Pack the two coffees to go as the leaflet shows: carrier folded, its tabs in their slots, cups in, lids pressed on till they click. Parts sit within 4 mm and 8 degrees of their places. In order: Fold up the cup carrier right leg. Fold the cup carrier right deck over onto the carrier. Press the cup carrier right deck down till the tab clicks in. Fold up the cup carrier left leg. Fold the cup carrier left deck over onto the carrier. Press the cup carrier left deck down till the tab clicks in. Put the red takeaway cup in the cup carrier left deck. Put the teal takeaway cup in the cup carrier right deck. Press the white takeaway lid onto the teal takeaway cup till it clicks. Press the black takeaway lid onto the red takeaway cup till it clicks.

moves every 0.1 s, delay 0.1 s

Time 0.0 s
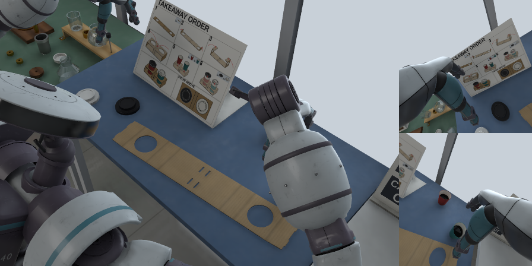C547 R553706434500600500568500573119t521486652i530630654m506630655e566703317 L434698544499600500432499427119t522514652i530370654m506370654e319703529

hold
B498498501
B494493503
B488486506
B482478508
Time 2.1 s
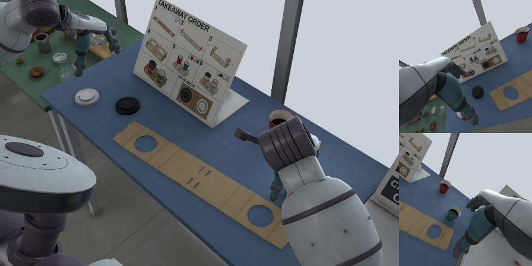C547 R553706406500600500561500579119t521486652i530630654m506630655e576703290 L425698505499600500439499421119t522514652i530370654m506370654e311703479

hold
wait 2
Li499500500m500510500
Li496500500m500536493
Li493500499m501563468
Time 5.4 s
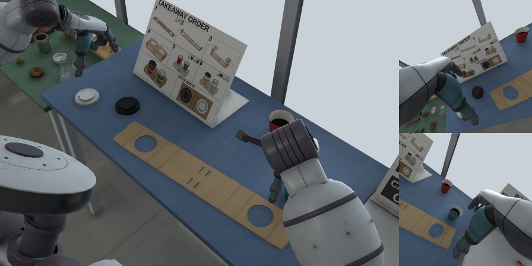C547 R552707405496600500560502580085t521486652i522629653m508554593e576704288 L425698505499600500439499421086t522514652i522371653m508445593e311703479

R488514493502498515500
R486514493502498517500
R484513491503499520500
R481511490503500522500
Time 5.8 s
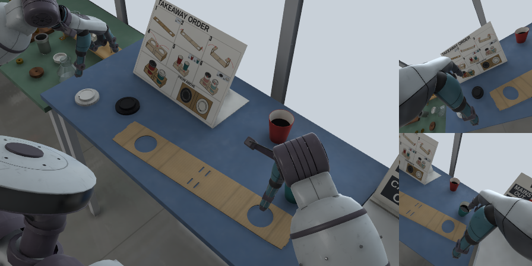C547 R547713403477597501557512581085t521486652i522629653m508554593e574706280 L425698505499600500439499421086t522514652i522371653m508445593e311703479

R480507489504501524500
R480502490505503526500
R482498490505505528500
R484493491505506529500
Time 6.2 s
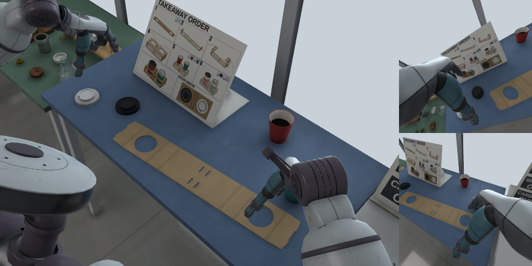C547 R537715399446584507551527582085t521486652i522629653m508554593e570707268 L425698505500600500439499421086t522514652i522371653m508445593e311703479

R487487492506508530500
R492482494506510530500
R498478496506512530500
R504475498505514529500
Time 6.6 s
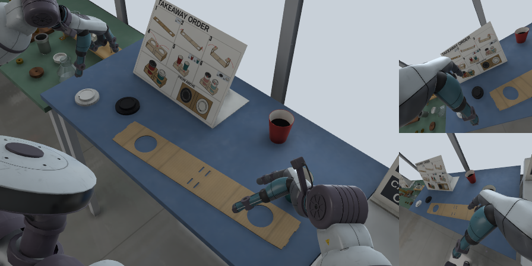C547 R530709396418554519546541579085t521486652i522629653m508554593e563702253 L425698505500600500439499421086t522514652i522371653m508445593e311703479

R510474500505516528500
R515474502504516527500e482475476 Le499500500
R519476503503517526500e483471480
R524476505503518526500e483468481
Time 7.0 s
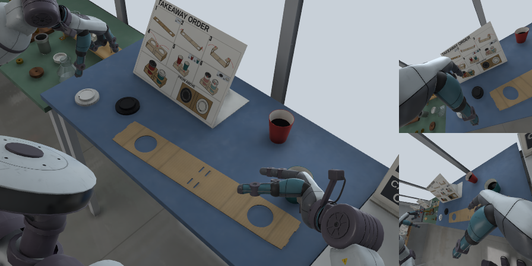C547 R532697397410519540543554572085t521486652i522629653m508554593e556694242 L425698505500600500439499421086t522514652i522371653m508445593e311703479

R527479504503518522500e485472487
R527483504502517519500e487474490
R527487503501516517500e488474492
R525491503500514515500e490476495
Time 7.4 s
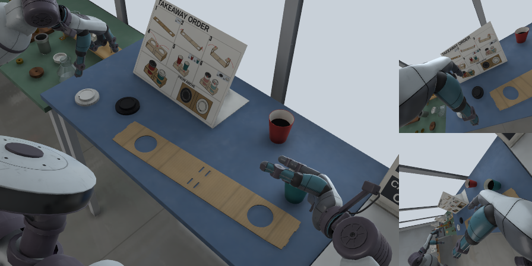C547 R545686400424486564540567562085t521486652i522629653m508554593e549680236 L425698505499600500439499421086t522514652i522371653m508445593e311703479

R523493503500512513500e492480496
R520494502500511510500e493483498
R516496501500509508500e494486498
R511498501500507505500e496490499
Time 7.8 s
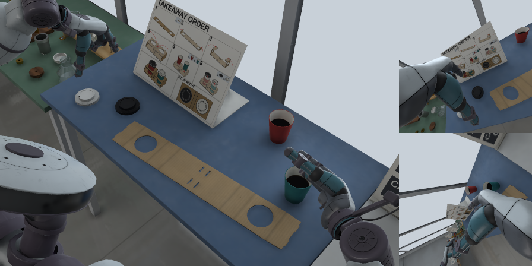C547 R554683402438475574538573556085t521486652i522629653m508554593e547674235 L425698505499600500439499421086t522514652i522371653m508445593e312703479

R507499501500504503500e498494500
R503499500
hold
hold
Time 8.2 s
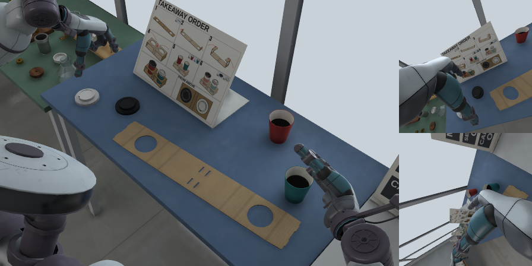C547 R558682402444472578538575554085t521486652i522629653m508554593e546671235 L425698505499600500439499421086t522514652i522371653m508445593e312703479

R500500500
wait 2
R500498500500501502500
R501496500501501504500
R501492501502502506500
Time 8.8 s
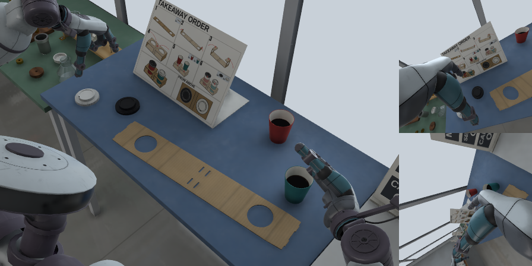C547 R558681402446470578536576554085t521486652i522629653m508554593e545671234 L425698505499600500439499421086t522514652i522371653m508445593e312703479

R502490501502503508500
R503487501502504511500
R503484501503505513500e498499498
R504482500504505516500e498500498
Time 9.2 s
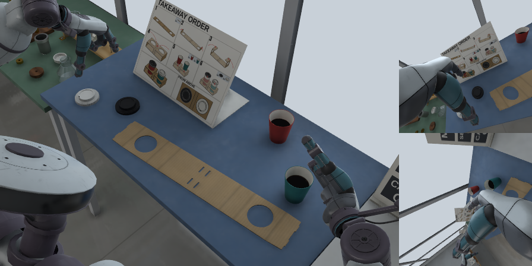C547 R559676402454462580529579554085t521486652i522629653m508554593e545672234 L425698505499600500439499421086t522514652i522371653m508445593e312703479

R506481499504506518500e497501497
R507481499504506520500e498503498
R508481499505506523500e498503496
R509482498505507525500
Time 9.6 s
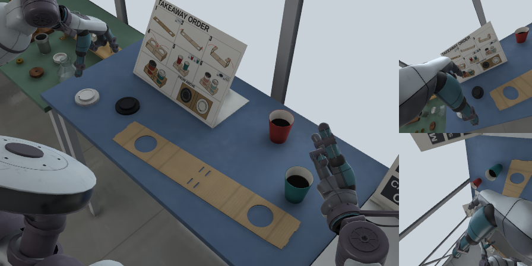C547 R563667402473447581511581557085t521486652i522629653m508554593e544672233 L425698505499600500439499421086t522514652i522371653m508445593e312703479

R510483497504507527500
R511486496504507529500
R512490495504507531500
R513495495503507532500e497504496
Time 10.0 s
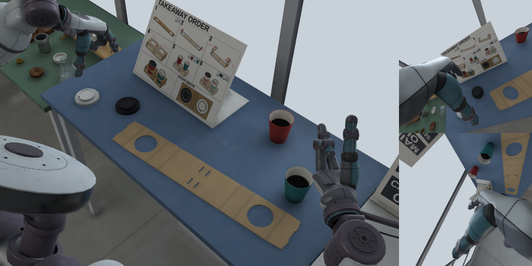C547 R570660401511438578480576563085t521486652i522629653m508554593e543675230 L425698505499600500439499421086t522514652i522371653m508445593e311703479

R514500495502507533500e497502497
R513506496502506534500e499505497
R511511496501506535500
R509516496500505537500
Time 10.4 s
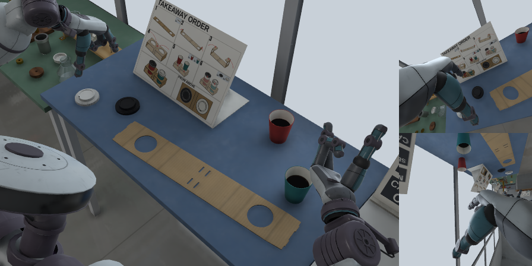C547 R576662399542448575456560567085t521486652i522629653m508554593e542675229 L425698505499600500439499421086t522514652i522371653m508445593e312703479

R505520496499505537500
R502523497498504537500
R500528498498504537500e502507500
R499536499496503537500e505513502
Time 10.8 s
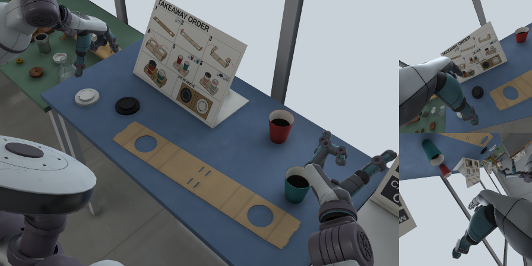C547 R579674397569486571434527570085t521486652i522629653m508554593e542679229 L425698505499600500439499421086t522514652i522371653m508445593e312703479

R500543501495503537500e508515505
R500549503493503536500e510513507
R498552504492502535500e512514510
R494552504492501534500e512514511
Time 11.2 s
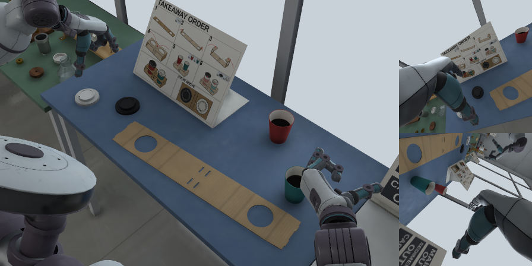C547 R579693397569525568430500571085t521486652i522629653m508554593e545683230 L425698505499600500439499421086t522514652i522371653m508445593e312703479

R489548504491500533500e512514510
R485544503491499532500e512514512
R482538503492499529500e510513509
R480533502493499527500
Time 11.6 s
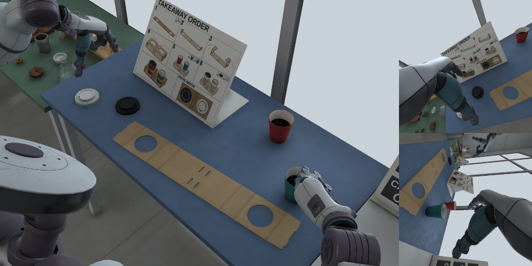C547 R571717398545565561437474573085t521486652i522629653m508554593e551690236 L425698505499600500439499421086t522514652i522371653m508445593e312703479

R480528502493498525500
R481522502493498522500
R482518501494498520500
R484514501495498517500
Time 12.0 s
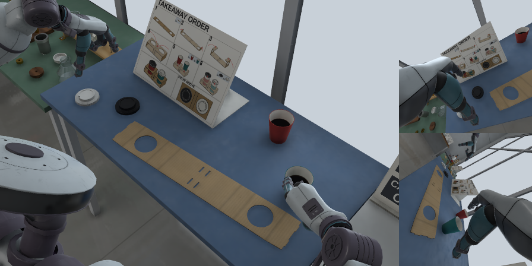C547 R562727399519582555446462575085t521486652i522629653m508554593e554694239 L425698505499600500439499421086t522514652i522371653m508445593e312703479

R486511500496498514500
R488508500497498512500
R490506500497499509500
R494504501498499506500
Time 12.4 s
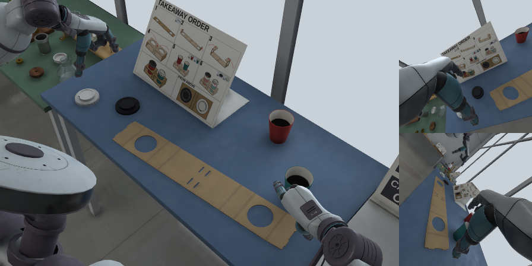C547 R556731398503586551451457576085t521486652i522629653m508554593e555695241 L425698505499600500439499421086t522514652i522371653m508445593e312703479

R497502500
hold
hold
R500500500
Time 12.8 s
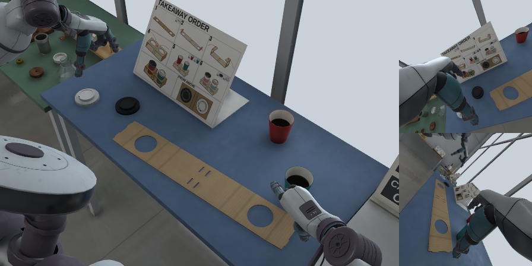C547 R555732398500587550452456576085t521486652i522629653m508554593e556696242 L425698505499600500439499421086t522514652i522371653m508445593e312703479

hold
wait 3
R500502500499498501500t500503501i500490502 L507502493502507501500t500497501i500510502
R500504501497496501500t500506501i500486502 L515504485505514502500t500494501i500513502
R501507501496495501500t500509501i500485501 L525508475506518502500t500491501i500515501
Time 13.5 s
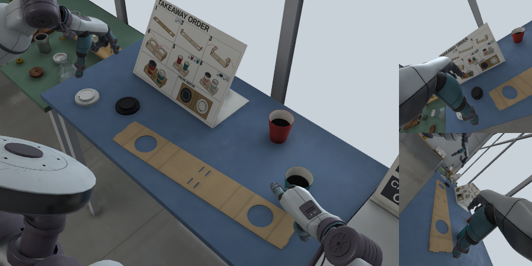C547 R555732398499587549451457576081t522488652i522624654m508554593e556696242 L427699503499600502434500425082t522512652i522376654m508445593e312703479

R501509501497495501500t500510500i500488500 L533510468505518502500t500490500i500512500
R502510501497495501500t500510500i500490500 L538512464505518502500t500490500i500505500e527505514
R501511500496495501500t500511500i500490496 L539512462505517502500t500489500i500504500
R500511500496494501500t500511500i501490490 L539512461505517501500t500494500
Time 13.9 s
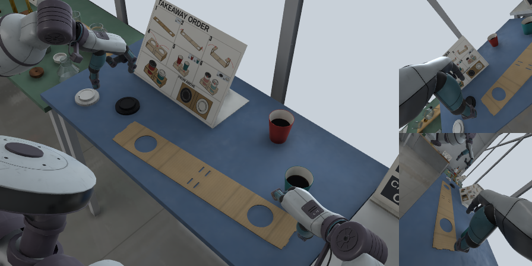C547 R555736399494589544446460574060t522500653i522607654m508554593e559699246 L441703490497599511416503445062t522500653i522390654m508445593e321706484

R501511501497495501500t500510500i502490486 L539512461504518501500t500494500
R501511501497495501500t500510494i501494489 L539512461504518502500t500496500i500505500
R501511501496495501500t501511486i501496492 L540512461505517502500t500498500i499500500
R500511501496495501500t502510484i501497495 L540512461505517501500i500499500e546506512
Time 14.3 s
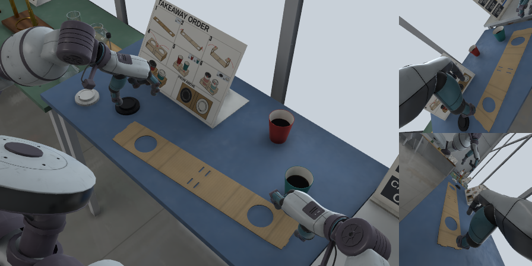C547 R555741399489591539441462571040t522514650i524595640m508554593e561703250 L458708474498598519405504469053t522493653i522394654m508445593e338709491

R500511501497495501500t501505489i501498496e506506511 L539512461505518501500e547505509
R500511500497495501500t501504492 L538512462505518502500e548505508
R501509501497495501500t500503501i500497499m500500499 L538512461505518502500
R501512501496495501500t500500499i499500500m500501500 L539512461504517501500
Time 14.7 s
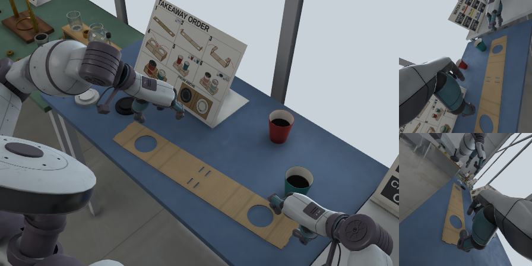C547 R555746399485593533435465568029t524523635i525592635m508554593e564707256 L477714456501596528400502498054t522492653i522392654m508445593e365712496

R501511501496495501500t500500501i500499500m501500500 L539513461504518501500
R500511501496495501500t501500496i500501500m500500501 L538515462505518501500
R500511501497495501500t500501497i500501500 L536519464505517501500
R500511501497495501500 L531528469505517501500e534513495
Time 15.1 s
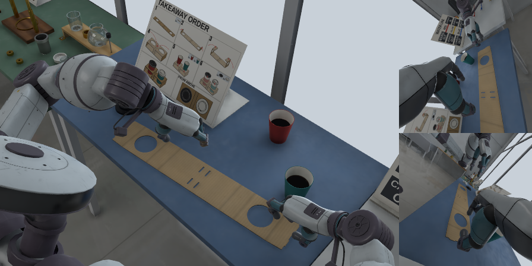C547 R555751399481594527431467564029t524524634i525592635m509555593e566711261 L493720440507594534403498523054t522492653i522392654m508445593e386715495

R501510501497495501500 L525539475505518501500e521519494
R500510501496495501500 L515548484505518501500e505527494
R500510501496495501500 L507553492505517501500e491531495
R500510501497495501500 L501552498504515501500
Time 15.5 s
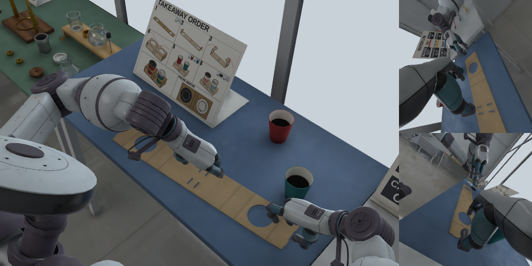C547 R555755399478595522427469561028t524524633i525592635m508555593e568713264 L501736432513592538411494545054t522492653i522392654m508445593e392722494

R500509501498496500500 L499547500503513501500
R500508500 L499536501502508501500
R500505500499500500500 L499524500
L499511500
